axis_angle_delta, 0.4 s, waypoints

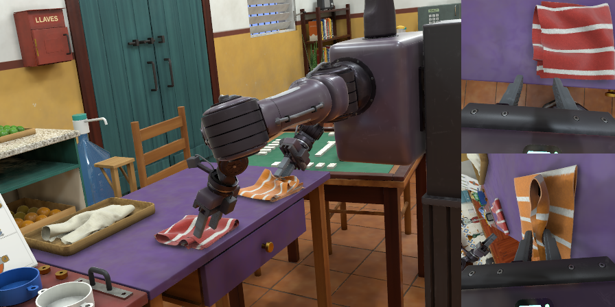R 478 -191 838, 15 81 -56, -11 -55 -83, 18. L 392 291 861, 47 1 -88, 1 -100 0, 49. Base. Camera -427 1213 1341, 60 -77 -24, -80 -59 -11

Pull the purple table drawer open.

right position: -0.8 -4.5 0.0; rotation: 0.50 -0.86 -0.08 0.5
left position: 0.0 0.0 0.0; rotation: -0.98 -0.17 -0.04 0.1
base: 0.0 0.0 0.0
